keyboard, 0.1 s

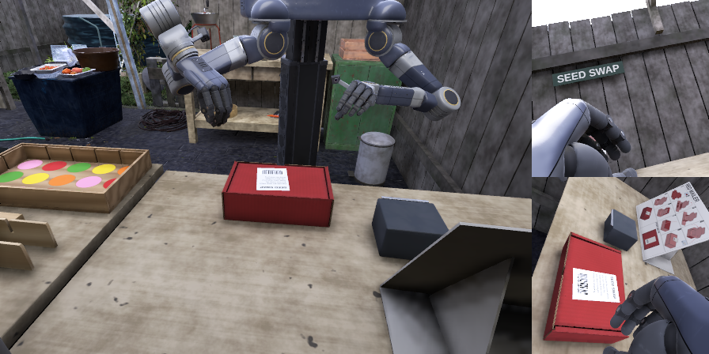R -116 234 695, 1 100 2, 86 0 -50, 21, tips 15 29 124, 21 65 125, 4 65 125, -13 65 121, -27 68 109. L 196 234 763, -57 46 -68, -5 81 59, 17, tips 15 -31 124, 21 -62 125, 4 -62 125, -12 -63 122, -28 -65 109. Base. Camera 445, 1 49 87, 100 -2 0

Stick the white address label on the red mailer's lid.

R> a1
